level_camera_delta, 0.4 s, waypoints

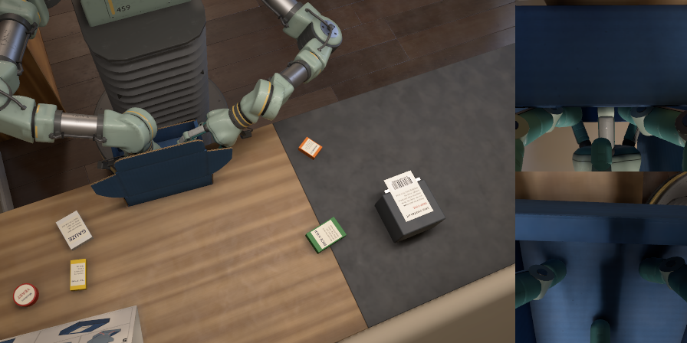R -199 1166 485, 0 100 1, 18 -1 98, 65, tips 0 -40 147, 37 22 147, -34 19 147. L -96 1103 526, -75 62 -25, 56 38 -73, 34, tips 0 24 146, 18 -16 146, -23 -13 146. Base. Camera 2024, 6 92 39, 100 -6 0

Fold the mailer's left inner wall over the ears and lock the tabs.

R501490507499496500540t500474498i521515499m481515499 L506485502501500501544t500527500i530494500m486491500 B500500500
